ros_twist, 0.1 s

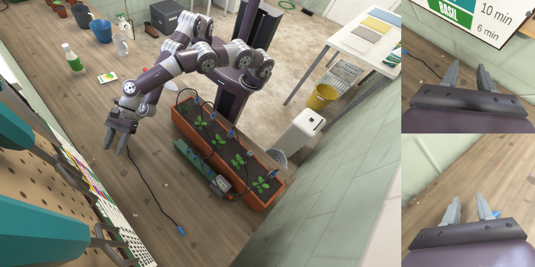R 683 -145 932, 57 -59 -57, -72 -70 0, 38. L 764 87 1092, 74 35 -57, 42 -91 -1, 42. Base. Camera 794 479 1700, -44 -32 -84, -71 69 10

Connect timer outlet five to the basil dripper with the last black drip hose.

right_twist: {linear: {x: -0.009, y: 0.004, z: -0.005}, angular: {x: 0.03, y: 0.04, z: -0.05}}
right_gripper: {position: 0.038}
left_twist: {linear: {x: -0.005, y: 0.015, z: 0.002}, angular: {x: 0.00, y: 0.01, z: 0.04}}
left_gripper: {position: 0.042}
cmd_vel: {linear: {x: 0.000, y: 0.000}, angular: {z: 0.00}}
